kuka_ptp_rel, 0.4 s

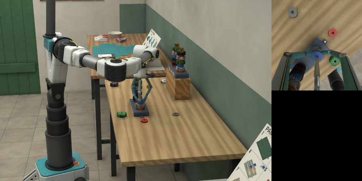R joints 85 75 -81 114 -92 91 42, 430 -319 84, 0 0 -100, -100 5 0, 33, tips 0 -23 198, 19 12 198, -20 12 198. Torso joints 301. Base. Camera -484 -2219 917, 40 85 -34, 91 -42 0

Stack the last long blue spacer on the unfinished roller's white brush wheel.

PTP_REL {A1 -0.08, A2 -0.10, A3 0.05, A4 -0.09, A5 -0.04, A6 -0.01, A7 0.01}
GRIP(18.4)
